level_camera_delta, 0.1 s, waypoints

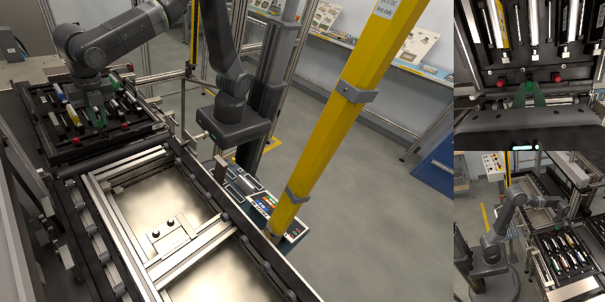R -329 444 566, 0 100 0, 76 0 65, 14. Base. Camera 686, 9 67 74, 99 -13 0

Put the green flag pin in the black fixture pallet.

R500501500500499500486 B500500500
